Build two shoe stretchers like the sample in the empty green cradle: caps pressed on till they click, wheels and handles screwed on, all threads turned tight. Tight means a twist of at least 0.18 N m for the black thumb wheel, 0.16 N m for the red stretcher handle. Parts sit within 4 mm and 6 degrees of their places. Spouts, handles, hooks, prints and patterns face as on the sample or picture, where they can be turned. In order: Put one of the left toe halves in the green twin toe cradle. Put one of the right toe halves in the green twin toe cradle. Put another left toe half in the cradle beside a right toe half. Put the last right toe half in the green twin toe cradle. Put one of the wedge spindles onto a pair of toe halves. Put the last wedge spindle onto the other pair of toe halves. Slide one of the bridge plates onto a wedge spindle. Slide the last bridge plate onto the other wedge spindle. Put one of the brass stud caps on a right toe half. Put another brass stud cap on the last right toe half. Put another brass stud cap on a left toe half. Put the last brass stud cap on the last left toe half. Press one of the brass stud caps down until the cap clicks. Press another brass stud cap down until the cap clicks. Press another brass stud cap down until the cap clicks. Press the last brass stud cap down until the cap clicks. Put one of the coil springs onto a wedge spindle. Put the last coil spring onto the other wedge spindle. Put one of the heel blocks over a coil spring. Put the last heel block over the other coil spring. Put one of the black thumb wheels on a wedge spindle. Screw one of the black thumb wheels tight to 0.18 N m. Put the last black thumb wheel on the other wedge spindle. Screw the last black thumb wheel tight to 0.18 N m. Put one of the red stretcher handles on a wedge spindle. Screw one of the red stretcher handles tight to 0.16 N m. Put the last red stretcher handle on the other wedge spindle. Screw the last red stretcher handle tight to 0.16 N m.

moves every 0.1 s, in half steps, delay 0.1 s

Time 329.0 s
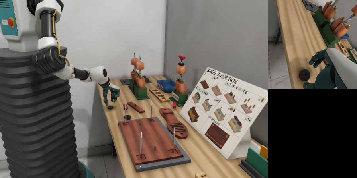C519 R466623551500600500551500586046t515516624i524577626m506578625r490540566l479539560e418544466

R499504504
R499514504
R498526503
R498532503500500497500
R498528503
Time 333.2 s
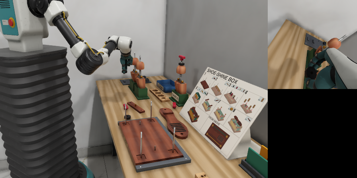C519 R488584599496600504495496600026t515527624i523568625m506569625r490542556l478541551e454552509

R537426576497450507500
R537424576495454503500
R536424577497456500500
R532426579498458499500
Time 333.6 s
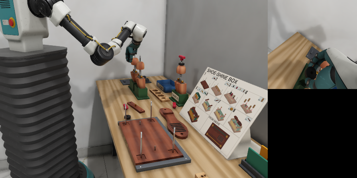C519 R496569615491600499460497592026t515527624i523568625m506569625r490542556l478541551e461545544

R529432579499462494500
R523446577502470491500
R517464572506476489500
R510482554507484491500
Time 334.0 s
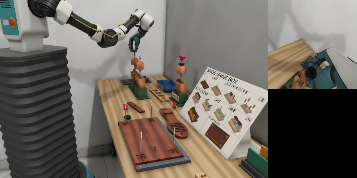C519 R502557632494600497438499578026t515527624i523568625m506569625r490542556l478541551e462526570

R504492534506490492500
R500496516505496494500
hold
R496498499
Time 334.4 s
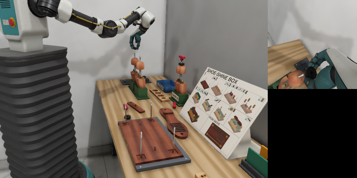C519 R504556639499600501433499574026t515527624i523568625m506569625r490542556l478541551e462521575

hold
hold
hold
hold
R495494496
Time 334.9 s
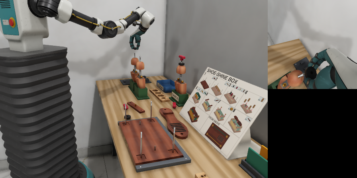C519 R504556639499600501433499574026t515527624i523568625m506569625r490542556l478541551e461522575

hold
R495496496
hold
hold
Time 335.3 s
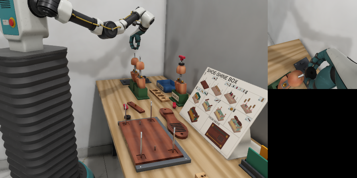C519 R503556638499600501433499574026t515527624i523568625m506569625r490542556l478541551e461522574

R494502498
R491510495
R491518495
R494520495
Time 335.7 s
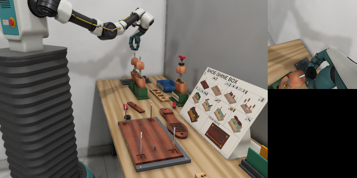C519 R503559638499600501433499574026t515527624i523568625m506569625r490542556l478541551e461524573

R495524496502500501500
R497526500
R497530500
R497536500
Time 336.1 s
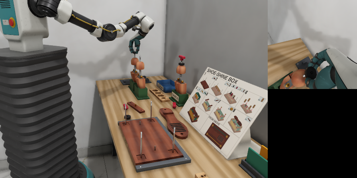C519 R503565638498600502433498574026t515527624i523568625m506569625r490542556l478541551e460526573

R497530500
R497518500
R496506499
Rt502519494m500490496r500501499l500501500
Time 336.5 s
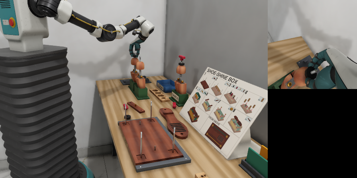C519 R503570638499600502433498574026t515527624i523568625m506569625r490542556l478541551e460526573

hold
hold
R497500500498528499500
R494498501496556499500
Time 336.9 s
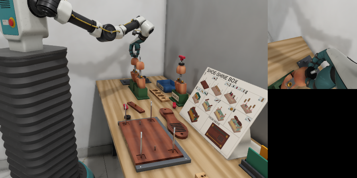C519 R503570638499600502439498579026t515527624i523567625m506569625r490543556l478542551e459529571

R494498498496570499500
R494498498497584500500
R496500499498596499500
R496500499500604500500
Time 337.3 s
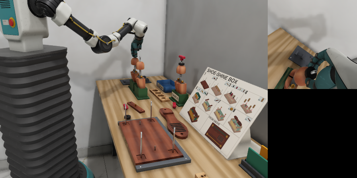C519 R503570638500600500494500600026t515527624i523567625m506569625r490543556l478542551e451545563

R496500499500608500500
R496500499500608500500
R496500499498608499500
R497500500497608500500
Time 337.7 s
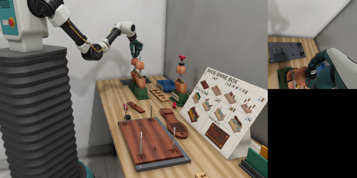C519 R502570638500600501566500575026t514527624i523567625m506569625r490543556l478542551e437553566

R497500498497608500500
R497500498498608499500
R496500499498608499500
R496500499497608500500
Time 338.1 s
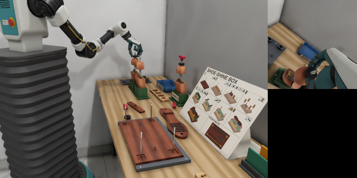C519 R503570638500600501599500516026t514527624i523567625m506569624r490543556l478542551e430550575

R496500499497606500500
R496498499498594499500t502518495m500491497
R496498499498578499500
R496498499499570502500t502517496i499491498m500492498
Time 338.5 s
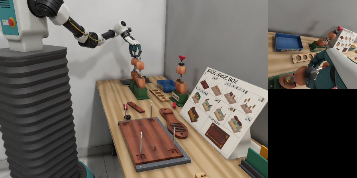C519 R503570638500600500585500448026t514527624i524567625m506569625r490543556l478542551e431537587

R495498496499546502500t501508498i499496499m500496499
R495496496t500499500i500501500m500501500
Rt500498500i500503500m500502500
Rt500496500i500504500m500504500
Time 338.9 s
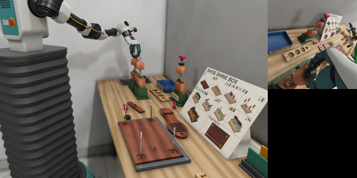C519 R503570638500600500568500427030t514525624i524569625m506571625r490543556l478542551e436525593

Rt500494500i500506500m500506500r500499502l500499501
Rm500504500r500498506l501498505
Rt501497500m500501500r500499505l500499503
Rr500499503l501498505
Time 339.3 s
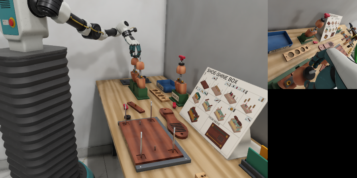C519 R502570638499600500569500427041t514519624i524575625m506575625r490541560l478540554e436525593

Rr500500502l501499504
R497496500501480498500r500500502
R497496500501452498500r500500502l500500502
R496496499501434498500r500500502l500500502
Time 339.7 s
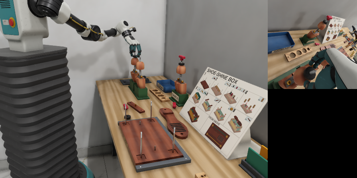C519 R503570639500600500580500440041t515519624i524575625m506575625r490541563l479539558e433531590

R498494499501424498500r500500502
R498496499501410498500r500500502
R498498499500400500500
R498496499498398499500r500499501
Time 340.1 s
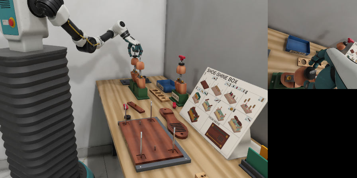C519 R503570639499600501600501499041t515519624i524575625m506575625r490541565l479539560e429546579

R498496499500396497500
R497496500501396498500
R496496499500396500500
R496496499500396500500
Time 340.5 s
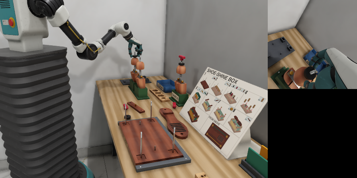C519 R503570639500600500572500569041t515519624i524575625m506575625r490540566l479539560e435553568

R497496500500394500500
R498496499500394500500
R498496499502396501500
R497496498500396503500
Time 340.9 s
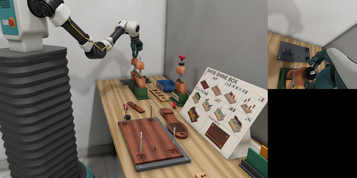C519 R503570639501600500503500600041t515519624i524575625m506575625r490540566l479539560e450547562

R497494498499404502500
R497494500500418500500
R497494500502430501500
R497494498500438500500t500508500i500491500m500492500
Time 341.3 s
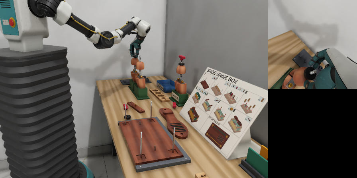C519 R503570639500600500444500583041t515519624i524575625m506575625r490540566l479539560e458531571

R497494498500454500500t500502500i500498500m500499500
R496496499500470500500i500498500m500499500
R495496496500490500500t500503500i500494500m500495500
R495494496500510500500t500504500i500495500m500496500
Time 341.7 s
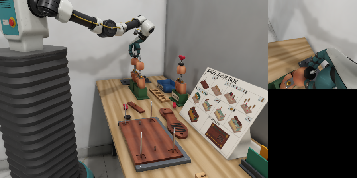C519 R503570639500600500426500567035t515522624i524571626m506572625r490540566l479539560e460520577

R497498498498532499500i500494500m500495500
R497498498498548499500i499497499m500499499
R494496498500554500500t501511497i499494498m500495498r500501498l500500498
R496496499502564501500t502519495i499492497m500492497r500500497
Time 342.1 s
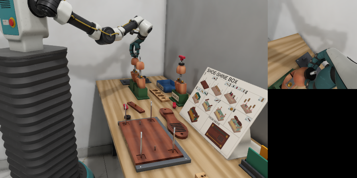C519 R503570638500600500449500586028t514524624i524566625m506568625r490540565l479539559e458534569

R497498500500584500500t503520495i499491498m499491497r500500497l501500497
R497496500500600500500m499490497r500500497
R496496499500608500500i498491498r500500497l501501497
R496498499500608500500r500500497
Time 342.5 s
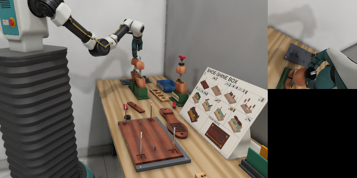C519 R503570638500600500516500599026t515525624i524566625m506568625r490540562l479540556e448548562

R497498500500610500500t502519495r500500497l500500498
R497498500500610500500r500501497l500500498
R497498500498608499500
R496498499497610500500r500501498l500501498
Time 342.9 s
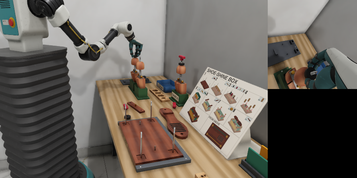C519 R503570638500600501582499557026t515525624i524566625m506568625r490541558l479540553e433553570

R496498499497608500500
R496498502497610500500
R496498502499608502500r499501499l500501499
R496496499499602502500
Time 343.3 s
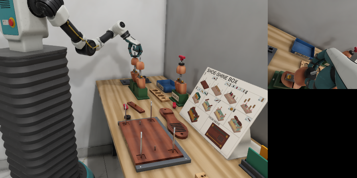C519 R503570639500600501598500480026t515525624i524566625m506568625r490541557l478541552e429543582

R496496499497586500500
R496496499499574502500
R496496499500562500500t501514496i499493498m500492497r500501499
R497496498500538500500t500505499i500498499m500497499r500501500
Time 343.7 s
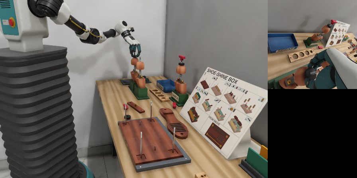C519 R503570639501600500572500431026t515525624i524566625m506568625r490542556l478542551e435527592

Rt500499500i500501500m500501500r500499500
Rt500497500i500503500m500503500r500499500
R496496499500498500500t500496500i500505500m500505500
Rt500494500i500509500m500507500r500499504l501498502
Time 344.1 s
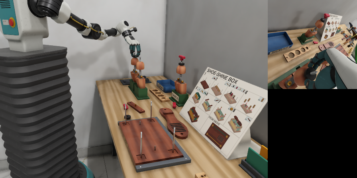C519 R503570639501600500568500427031t515523624i524568625m506570625r490542556l478542551e435525593

Rt500496500i500507500m500504500l500499503
Rt500498500i500503500r500499507l500498506
hold
R498496499500494500500r500500504l500500503
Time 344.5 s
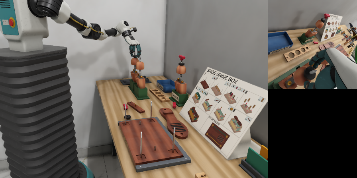C519 R503570639500600500569500427042t515518624i524575625m506575625r490540563l478539557e435525593

R498496499500470500500r500500502l501500502
R497498498500446500500r500500502
R495498496500434500500
R497496498500420500500l500500501
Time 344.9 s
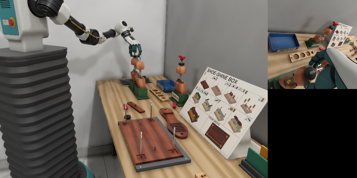C519 R503570639500600500586500448042t515518624i524575625m506575625r490540565l479539559e433533589

R498498499500406500500
R498498499500398500500
R498496499501396498500
R498494499501396498500
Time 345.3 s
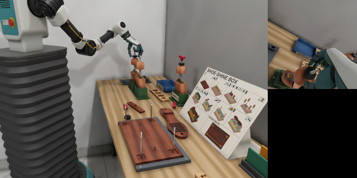C519 R503570639499600500599501515042t515518624i524575625m506575625r490540566l478539559e429547579

R496496499501396498500
R496496499500396500500
R497496500500396500500
R498496499502396501500
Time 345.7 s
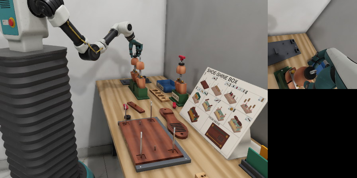C519 R503570639500600500553500585042t515518624i524575625m506575625r490540566l478539560e440552565

R498496499502394501500
R498494499502396501500
R497494500500396500500
R496494499502410501500
